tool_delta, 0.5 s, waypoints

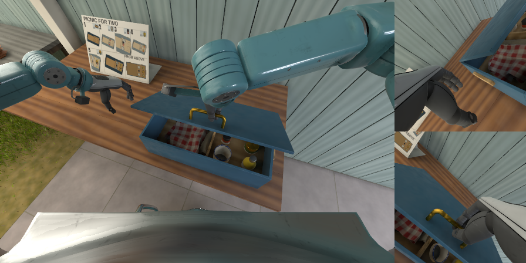R 44 343 272, -4 100 -8, 34 9 94, 0, tips 15 41 123, 21 52 125, 4 50 124. L -282 418 392, 0 100 0, -56 0 -83, 65, tips 15 -7 125, 21 -86 126, 4 -86 126. Base. Head 0 57. Camera 629, 0 84 54, 100 0 0

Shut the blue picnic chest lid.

R499465588511500500500t501508497i499492497m500498499 L500501500500500500499t500500500i500500500m500500500 B500500500 E499499
